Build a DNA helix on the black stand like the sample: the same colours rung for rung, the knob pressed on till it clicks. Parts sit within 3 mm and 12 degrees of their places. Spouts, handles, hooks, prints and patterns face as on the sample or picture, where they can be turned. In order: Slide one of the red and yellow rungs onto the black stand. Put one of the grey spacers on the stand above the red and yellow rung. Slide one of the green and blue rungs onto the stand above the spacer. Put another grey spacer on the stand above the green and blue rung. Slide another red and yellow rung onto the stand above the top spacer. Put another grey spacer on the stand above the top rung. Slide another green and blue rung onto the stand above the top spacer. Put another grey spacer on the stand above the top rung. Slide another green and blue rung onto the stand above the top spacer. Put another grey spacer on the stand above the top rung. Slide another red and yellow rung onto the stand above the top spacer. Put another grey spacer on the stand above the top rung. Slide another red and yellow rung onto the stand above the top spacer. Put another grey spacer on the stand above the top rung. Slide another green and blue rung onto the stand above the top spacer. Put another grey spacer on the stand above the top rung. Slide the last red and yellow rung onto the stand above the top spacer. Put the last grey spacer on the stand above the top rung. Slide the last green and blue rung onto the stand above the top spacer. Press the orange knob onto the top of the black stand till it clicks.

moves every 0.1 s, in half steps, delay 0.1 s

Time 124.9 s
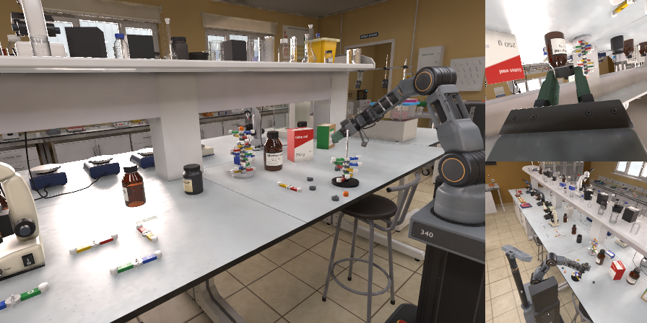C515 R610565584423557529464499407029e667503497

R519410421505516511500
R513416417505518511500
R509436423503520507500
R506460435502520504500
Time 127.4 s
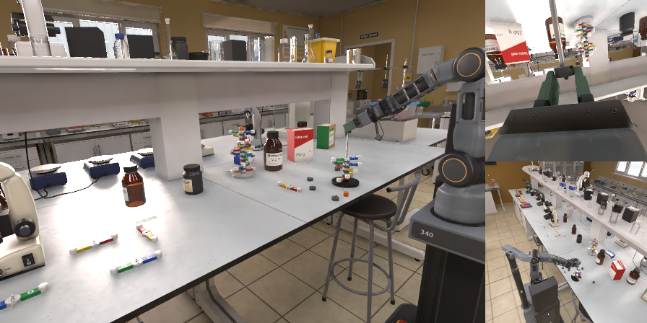C515 R614551560427550547445499417029e675493462

R500574500
R500592500
R500592500
R500584500
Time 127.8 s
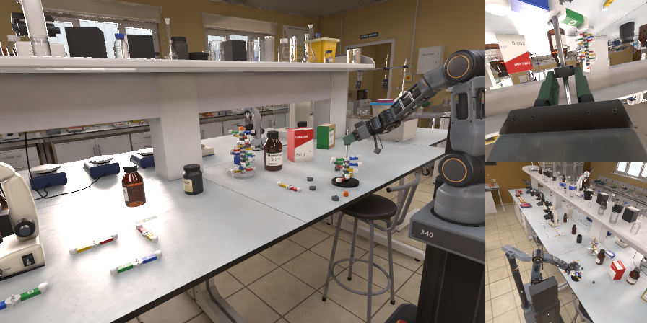C515 R614567560427549547445498417029e673493469

R499564498
R500540500
R499522498
R500512500500500500516
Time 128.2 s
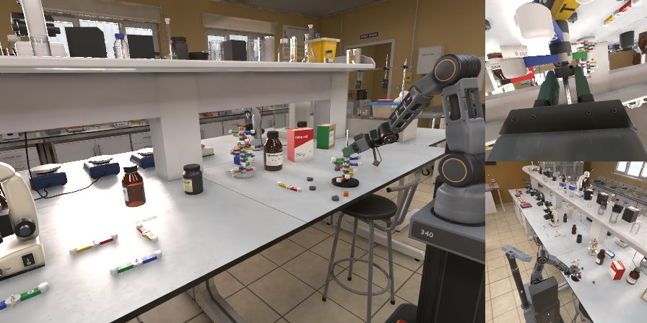C515 R614579560427549548445499417029e670495479

hold
hold
hold
hold
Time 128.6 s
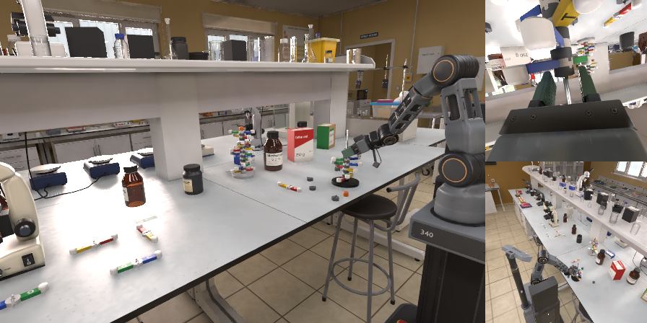C515 R614580560427549548445499417045e670496480

hold
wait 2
R511488491499498498495
R522476480499494498500
R524476464498482494500
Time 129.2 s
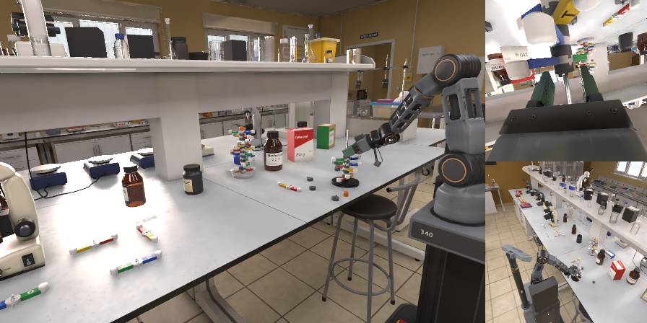C515 R616579559427550547446499416045e670495478

R522486452493470488500
R515502442489458479500
R510516433489446472500
R501526433491440467500
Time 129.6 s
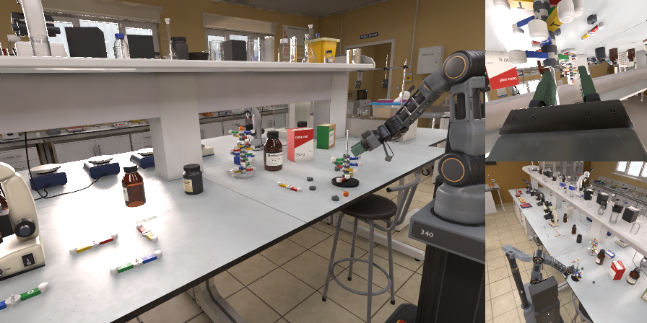C515 R620577548424560525468499405040e673494471

R493530436494436464500
R484530444499434461500
R477528453503432460500
R467526466507432460500
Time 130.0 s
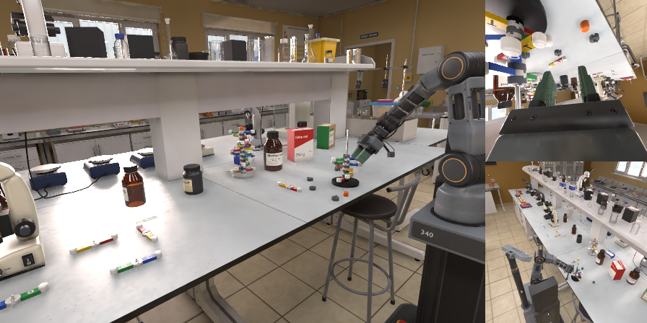C515 R619583535440580491514500401040e672494474

R459522478512432461500
R450520488518432465500
R441518498523432467500
R434518508527432470500
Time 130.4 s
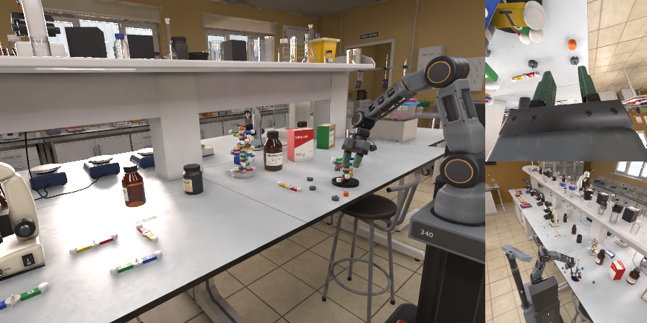C515 R609588531473594479561499420040e664497480

R428518514529434475500
R421516519531434481500
R417516523533434485500
R411518526534432488500
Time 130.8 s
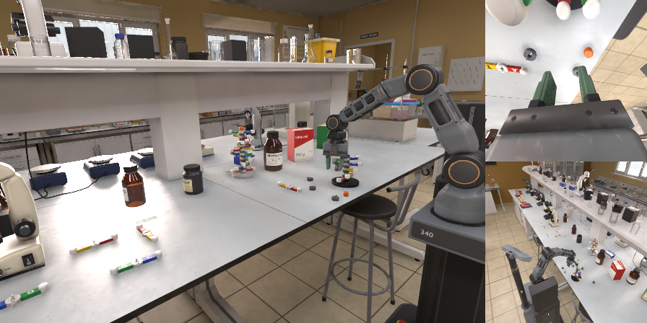C515 R593591534498600494591499459040e650502485

R406520528532432493500
R402522529530432499500
R398526531529432503500
R402528529526430506500
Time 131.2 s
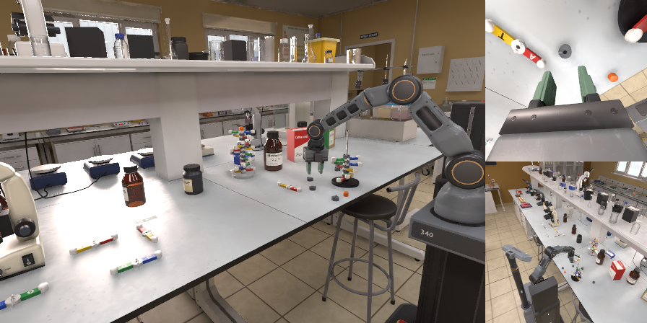C515 R573596540500599517600499508040e637509488

R409530526525430509500
R433530521522440512500
R456528514521450513500
R479526506513466512500
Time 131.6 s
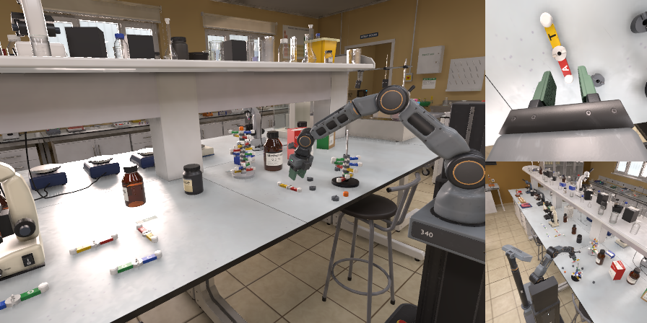C515 R555602545482594530585499553040e628517490

R493524503507480508500
R501516502
hold
hold
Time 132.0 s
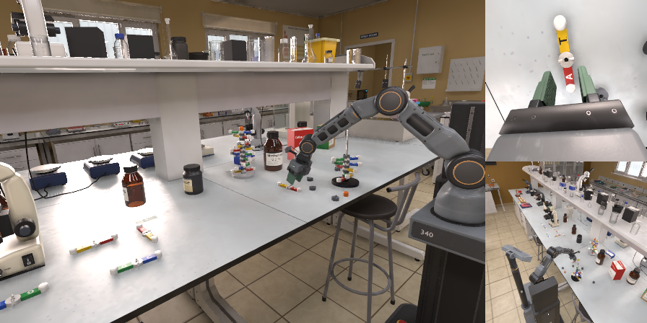C515 R553607546474591532577500564040e628518491

hold
R500514500
R500530500
R500534500
R500530500
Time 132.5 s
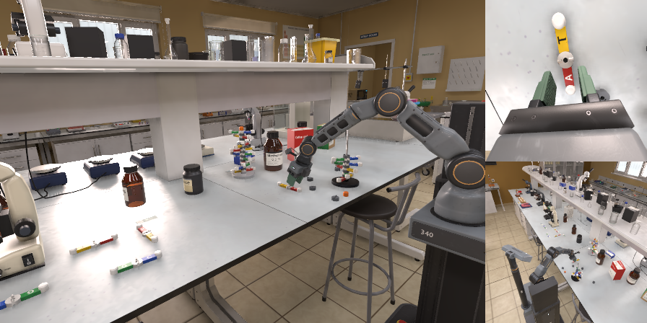C515 R553610546474591532577500564040e627519491

R502522499
R500516500501500502460
hold
R500502500500500500500
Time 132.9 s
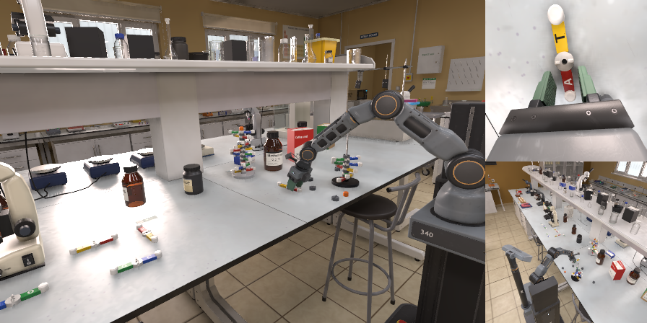C515 R553615546473591532577500564040e625521492

hold
R500500500
hold
hold
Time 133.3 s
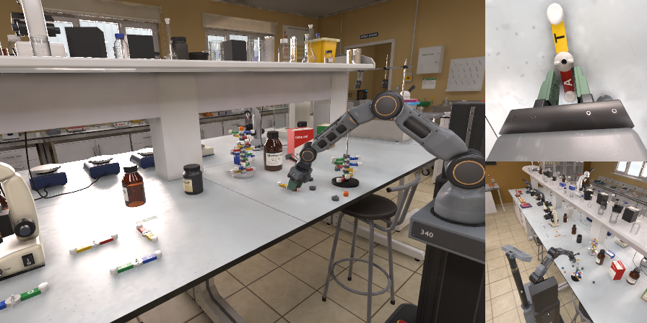C515 R553615546473591532577500564024e625521493

hold
R500496500
R502480499499496498500
R504458500497490497500
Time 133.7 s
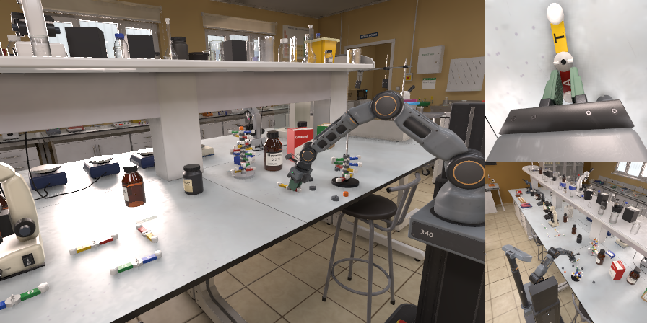C515 R553615546473591532577500564017e625521493

R519432503493478494500
R537416506489468489500
R557404513491462489500
R570400517492458490500
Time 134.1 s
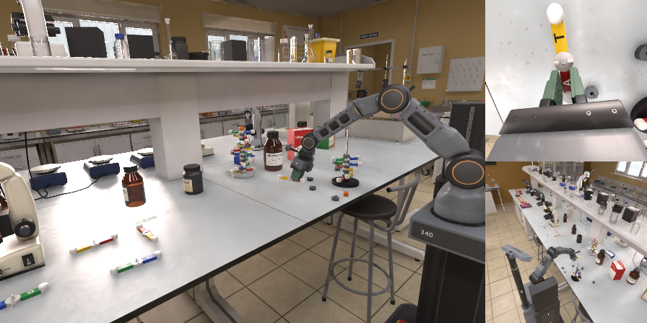C515 R557602546473594524566500575017e632515492

R577398520494454490500
R578400522495452489500
R579402524495446487500
R579406524497442486500
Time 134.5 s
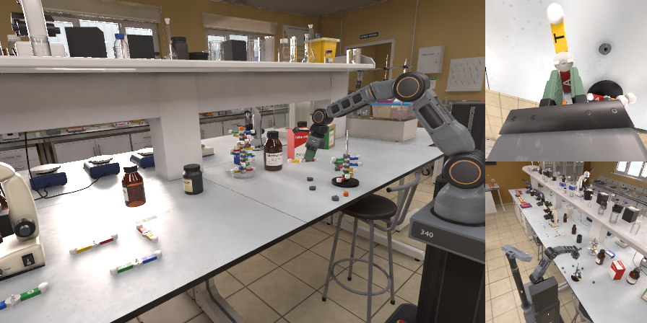C515 R573580550474596510538500592017e644506490

R580410526498438490500
R582416527500434494500
R589424526499434498500
R595428526500436504500
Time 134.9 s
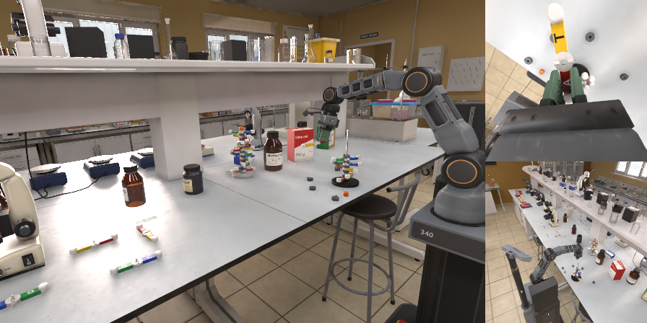C515 R590561555479598498494501600017e652503490

R600438524496442512500
R602448521492446516500
R592468519489450520500
R575488515486458519500
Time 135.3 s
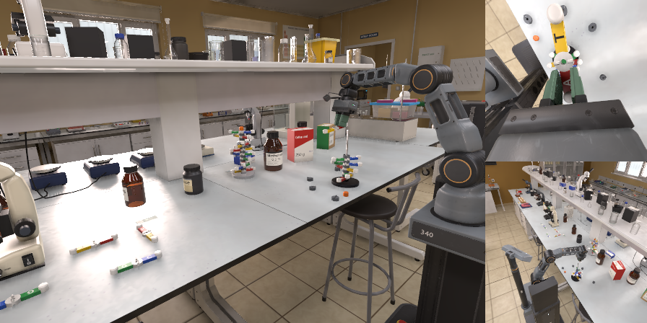C515 R611547560474595485451501587017e661502492

R546510507488472513500
R520524502494486507500
R504520498
hold
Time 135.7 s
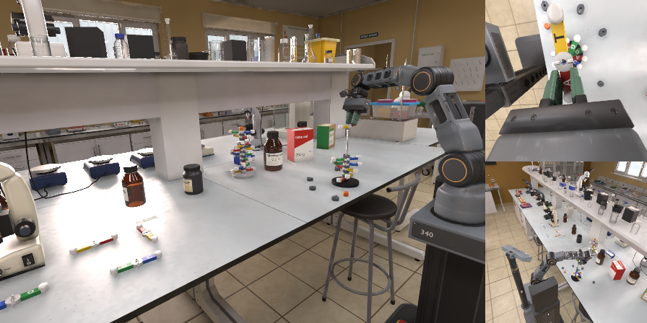C515 R622548562469591471433501574017e664503497

R500500500500500500500
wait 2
R501502502
R501504502
R500508500500498500500
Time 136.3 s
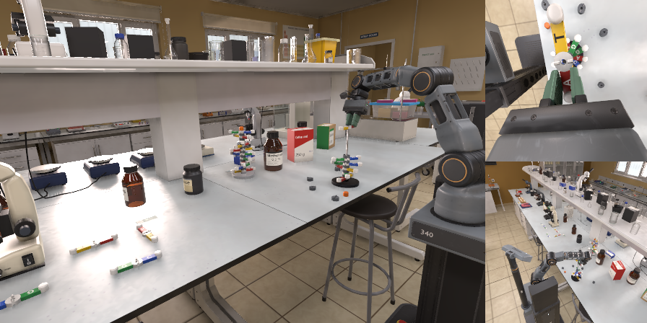C515 R622549562469591471433501574017e664503497

R500510500
R500510500
R500510500
R500510500
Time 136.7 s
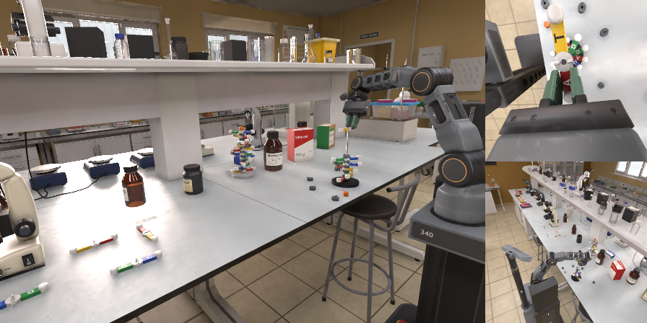C515 R622551563469591471432501573017e664504497

R500510500
R500508500
hold
hold
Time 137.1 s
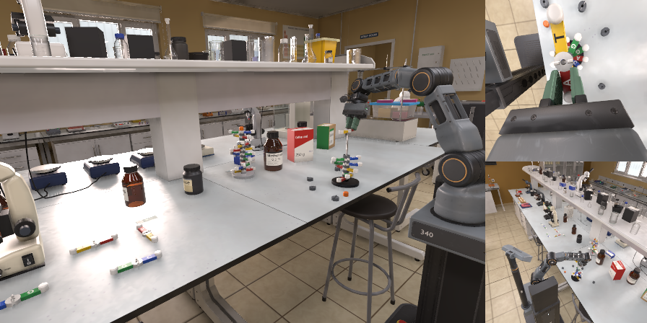C515 R622553563469591471432501574017e664504497

R500518500
R500540500
R500566500
R500580500
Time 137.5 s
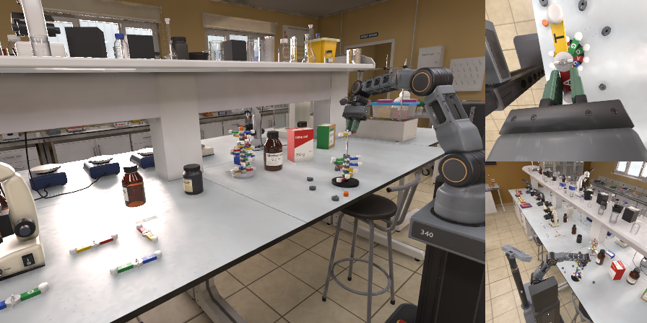C515 R622557563469591470432501574017e664504498

R500584500
R500572500
R501554497
R500534500
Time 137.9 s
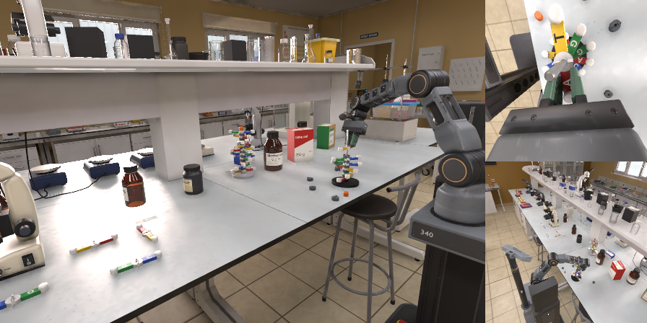C515 R622574563469590470432501573017e663506500

R500518500
R500512500500500500518
hold
hold
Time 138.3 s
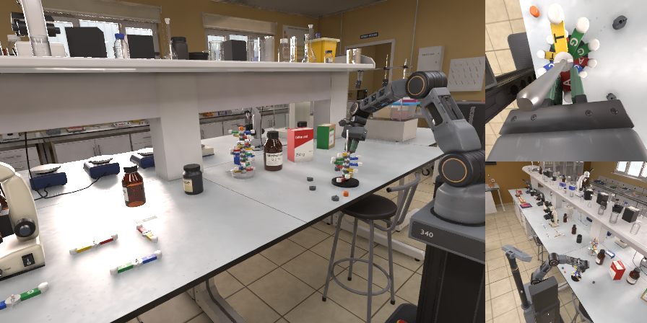C515 R622579563469590470432501574017e662507502

hold
hold
hold
hold
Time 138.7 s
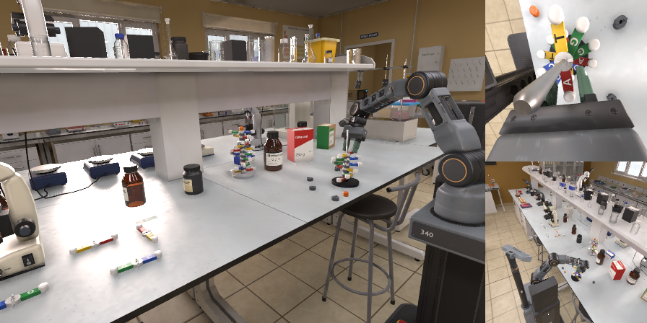C515 R622579563469590470432501574035e662507502

hold
R511484511500498500515
R514468524503496497500
R491464547514488486500
R456468561527482472500
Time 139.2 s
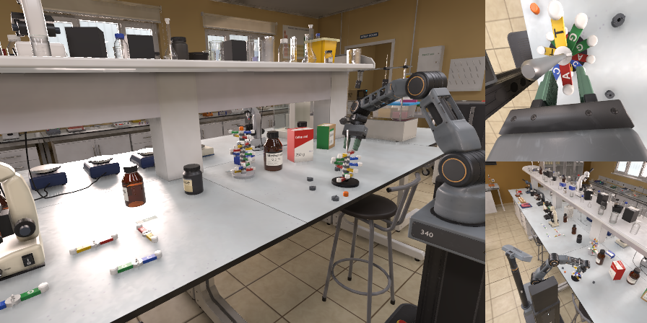C515 R623576565470591471431501573035e663507502

R421484556541484462500
R402500540550488458500
R398518509552490457500
R402532482552490459500
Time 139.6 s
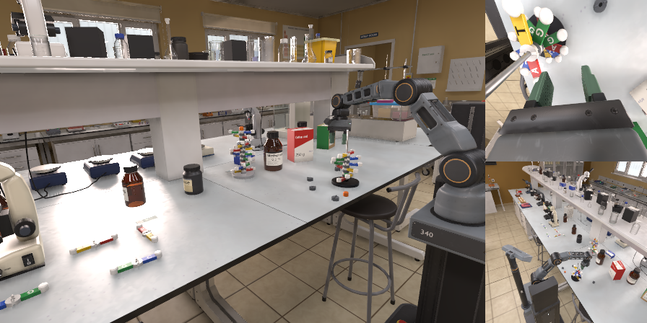C515 R609572576497600495424501565050e651513505

R408542455553488461500
R417548439552484464500
R428552430549480467500
R437558424549476471500
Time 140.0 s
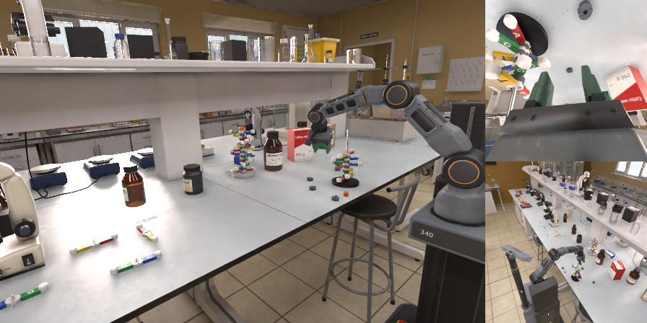C515 R590580569524591533419500558050e638513496

R447560422548472474500
R456562425547468477500
R468560437544470482500
R478554457538474487500
